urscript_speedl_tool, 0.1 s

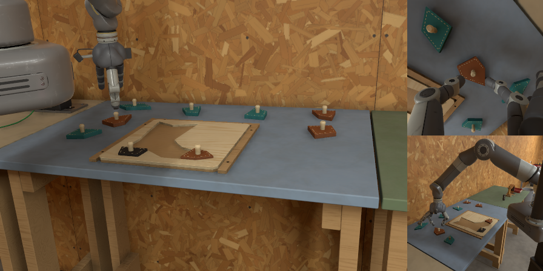R -290 288 1283, -2 100 6, -27 -6 96, 43, tips 0 -34 176, 30 124 157, 0 33 178, -30 124 157. Base. Camera 366, -1 31 95, 100 5 0

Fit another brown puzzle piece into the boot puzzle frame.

speedl(in_tool([-0.002, -0.005, 0.027, 0.00, 0.00, 0.00]), a=5)
rq_move(201)
set_thumb([0.000, 0.061, 0.000])
set_index([0.000, 0.000, 0.000])
set_middle([0.000, -0.059, 0.000])
set_ring([0.000, 0.000, 0.000])
set_base([0.000, 0.000, 0.00])
